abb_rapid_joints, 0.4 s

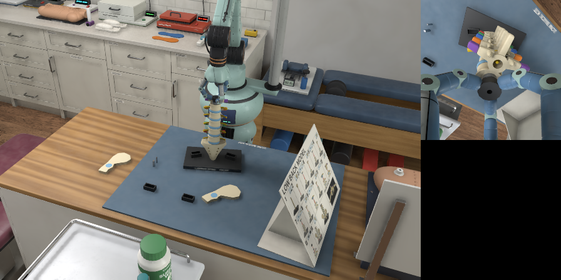R joints -12 15 92 -1 68 -87, 480 101 311, 1 1 -100, -16 99 0, 24, tips 0 -21 131, 18 8 132, -16 9 132. Torso joints 321. Base. Camera 1744 541 1054, -77 -28 -57, -36 93 3
MoveAbsJ [-12.0,15.1,92.1,-0.6,68.3,-86.7], vmax, fine, tool0;
g_MoveTo 23.6;
Set_thumb [0.0,-21.5,131.3];
Set_index [17.5,8.0,131.7];
Set_middle [-16.3,9.1,132.1];
Set_torso [320.9];
Set_base [0.0,0.0,0.0];

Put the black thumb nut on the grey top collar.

MoveAbsJ [-11.9,15.4,91.9,-0.8,68.3,-37.5], vmax, fine, tool0;
g_MoveTo 8.8;
Set_thumb [0.0,-16.5,128.8];
Set_index [11.7,4.5,128.5];
Set_middle [-10.3,3.7,128.4];
Set_base [0.0,0.1,0.0];
